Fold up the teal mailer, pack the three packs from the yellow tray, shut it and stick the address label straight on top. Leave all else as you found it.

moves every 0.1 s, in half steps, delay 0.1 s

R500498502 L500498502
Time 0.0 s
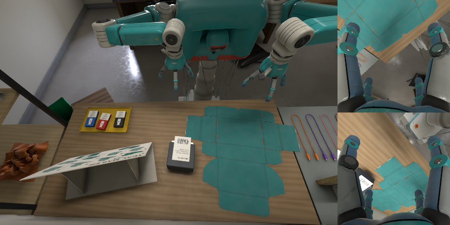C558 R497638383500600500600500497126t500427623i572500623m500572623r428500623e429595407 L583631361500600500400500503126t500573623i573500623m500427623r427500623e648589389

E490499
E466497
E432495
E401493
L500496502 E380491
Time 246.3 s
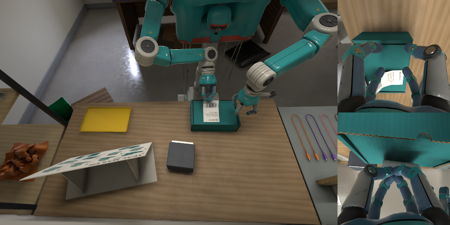C558 R535672373502570428574451454000t500493620i506500622m500505622r495500618e466614398 L571664354500600500567500426052t500532623i532500623m500467623r468500623e630599394

R499522508t499512492i478499483
R500510504500500498500t499512492i478499484m500476481
Rt499514490i475499480m500473477r520500485
Rt499516489i472499477m500470474r523500482
Rt499518486i470499473m500467469r525500478
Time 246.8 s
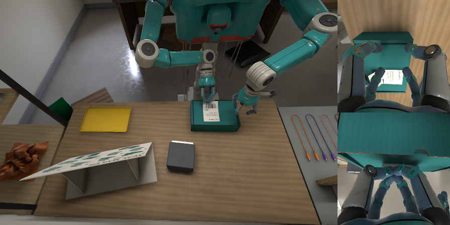C558 R535676375504569427573449455000t500492621i507500622m500505622r495500618e466617399 L571664355500600500567500426052t500532623i532500623m500467623r468500623e630599394

Rt499518486i470499473 L494498501
Rt499518487i470499474 L460506500
Rt499518487i470499474 L424512502
L404516505
L406522502
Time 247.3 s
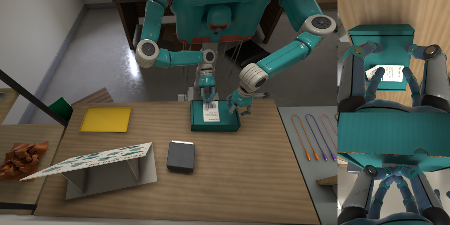C558 R535676375504568427573449456000t500493620i506500622m500505622r495500618e466617399 L562666355500600500567500426052t500532623i532500623m500467623r468500623e621601394

Rt499518487i470499474m500467468r526500477 L416538503
Rt499517488i470499475 L430552504
Rt499517488i471499475 L454550503
L476538501
L488526499
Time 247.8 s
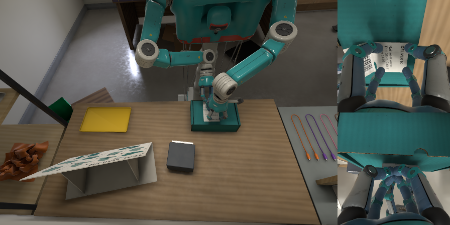C558 R535676375504568427573449456000t500493620i506500622m500505622r495500618e466617399 L542677355500600501567500426052t500532623i532500623m500467623r468500623e597608399

L492520501
Rt499517488i471499476m500467467r526500476
L496512502
Lr498500501
Lt500501501r497500501
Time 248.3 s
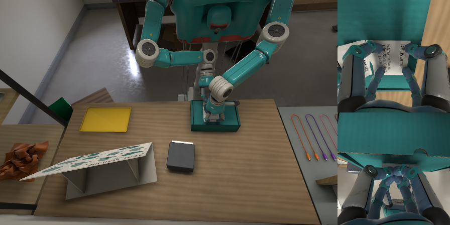C558 R536676375504568427573449456000t500493620i506500622m500505622r495500618e466617399 L540680355501600499568499426051t500532622i533500623m500467623r469500622e593609401

Rt499513492i477499484m500472477r521500483
Rt500505497i491500495m500489493r508500495 Lr496500501
R498500500t500499500i501500500m500501500r499500500 Lr496500502
Rt500498500i502500500m500502500r498500500 Lr495500502
R496496498t500496500i503500500m500503500r497500500
R496492500t500495500i505500500m500503499r496500500 Lt500502501r494500502
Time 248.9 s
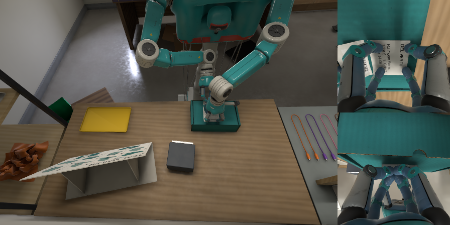C558 R536676375504569428574449455002t500492620i507500622m500508623r493500618e466617399 L540680355501600499567499426051t500532623i533500623m500467623r470500622e593609401

R498492504t500484502i517500500m500514500r484500503
R500492514t500481503i520500501m500514501r486500504 Lr493500502
R501490528t500478504i522500501 L500512504502500500500
R505486544t500476505i524500503r494500502 Lt500503502
R502482554t500475505i524500503m500503500e508504499 Lr492500503
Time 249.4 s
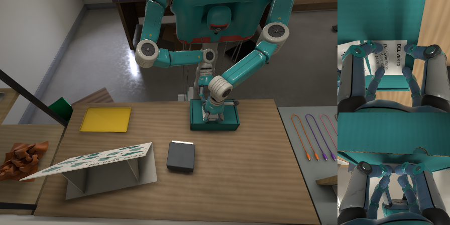C558 R535675376503569428574450455021t500486618i512500619m500521623r480500622e466617399 L539680355500600499567499426051t500532623i533500623m500467623r469500622e593609401

R468474556t500487504i512500503r498500501e480490500 L506512499i500500501m500500501
R443468547t500505501i497500501m500501500 Lt500503501
R457478527t500511500i492500501 Lr493500502
R485492508i492500500
Rt500505499
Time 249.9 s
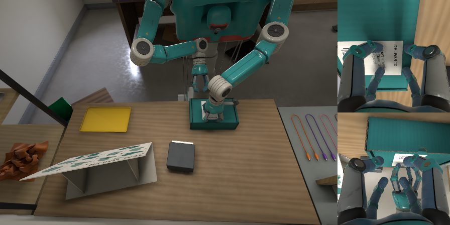C558 R527669389504569428574449455039t500471624i528500623m500523623r476500623e460616400 L539680355500600499567499426051t500532624i533500623m500467623r468500623e593609401

Lt500504501
hold
hold
R502500498
R502500496 Lt500505501r492500502
Lt500505500m500501500
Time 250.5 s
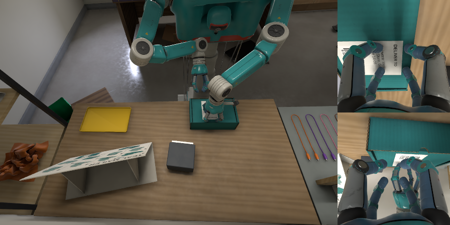C558 R527670389504569428574449455034t500476623i524500623m500523623r476500623e460616400 L539680355500600499567499426051t500532623i533500623m500467623r468500623e593609401

hold
hold
hold
R461478490510504501500 L506494501
R421456480520508500500 L505478506t500501500e515482490
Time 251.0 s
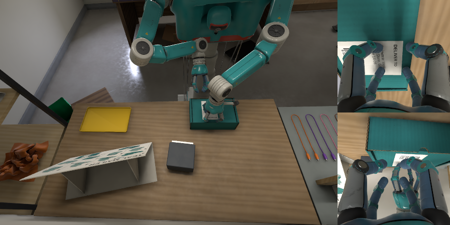C558 R527669389503570429574450454034t500476623i524500623m500523623r476500623e460616400 L539680355500600499567499426055t500536623i533500623m500468623r467500623e593609401

R409448480524508499500 L498476536t500498500r495500500e536482484
R414450485524508499500 L496484573t500497500r504500499e552490482
R416450485524508499500 L501500562t500497500m500499500r506500498
R413450481522510500500 L501512526r506500499
R438466487516506498500 L498520504
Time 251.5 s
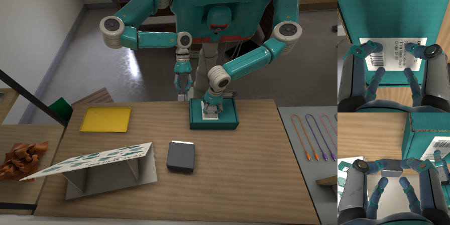C558 R503656383499584446569462439034t500476623i524500623m500523623r476500623e435597409 L539677366500600499567499426052t500533623i533500623m500468623r465500624e602607397

R475484495506502499500 L498522502
L502516502
L504510502
L502496502
L502478504
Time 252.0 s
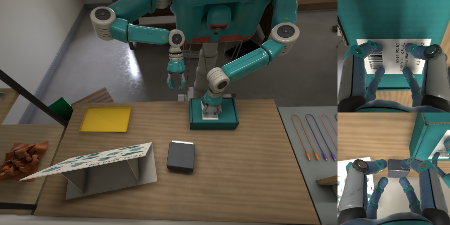C558 R497653382498586450568464436034t500476623i524500623m500523623r476500623e428590415 L539680366500600499567499426053t500533623i533500623m500467623r467500623e601609398

L504474522
L505484546
L503510542
L500530518
L498526504
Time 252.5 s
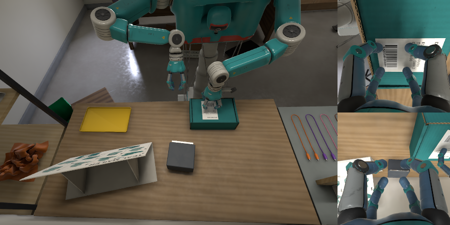C558 R497653382498586450568464436034t500476623i524500623m500523623r476500623e428590414 L539679373500600500567500426053t500533623i533500623m500467623r467500623e605608397

hold
L502498502
L502482502
L517452504e527468489
L537424508
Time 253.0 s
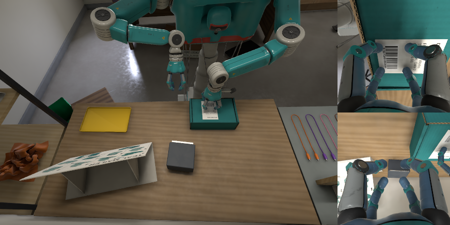C558 R497654381498586450568464436034t500476623i524500623m500523623r476500623e428590414 L540678373500600500567500426053t500533623i533500623m500467623r467500623e605609397

L566430511
L586452515
L598468515
L600472517
L600474517e600478513
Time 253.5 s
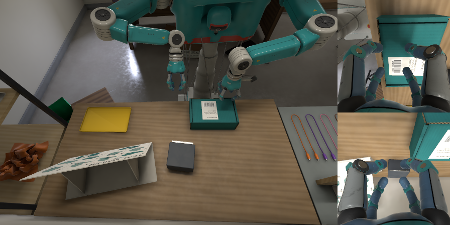C558 R497654382498586450568464436034t500476623i524500623m500523623r476500623e428590414 L561664376500600499567500426053t500533623i533500623m500467623r467500623e627600394

L598474517e597474520
L600474515
L596474516
L566482513
L525492507
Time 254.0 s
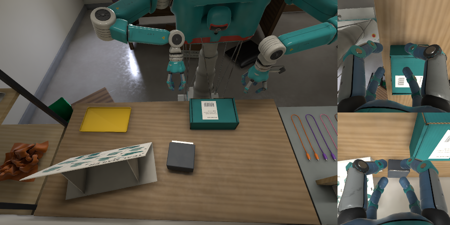C558 R497654382498586450568464436034t500476623i524500623m500523623r476500623e428590414 L587657380500600499567500426053t500533623i533500623m500467623r467500623e653594400

hold
hold
L500498500
hold
R498498504
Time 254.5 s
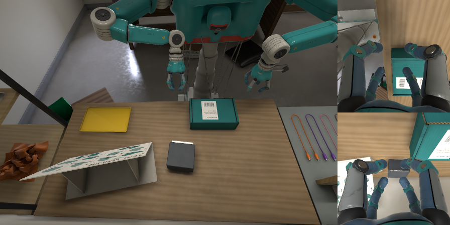C558 R497654382498586450568464436034t500476623i524500623m500523623r476500623e428590414 L588657380500600500567500426053t500533623i533500623m500467623r467500623e656593401

R498498504 L500498500
hold
hold
hold
hold
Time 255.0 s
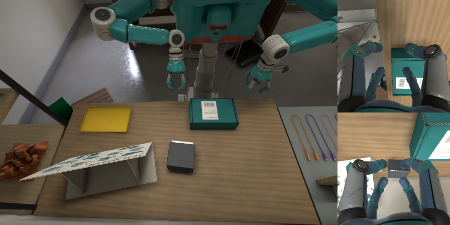C558 R497654382498586450568464436034t500476623i524500623m500523623r476500623e428590415 L588657380500600500567500426053t500533623i533500623m500467623r467500623e656593401

hold
hold
hold
hold
hold
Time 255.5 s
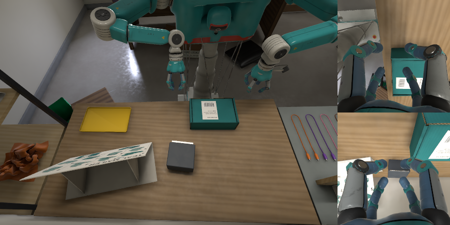C558 R497654382498586450568464436034t500476623i524500623m500523623r476500623e428590415 L588657380500600500567500426053t500533623i533500623m500467623r467500623e656593401

done
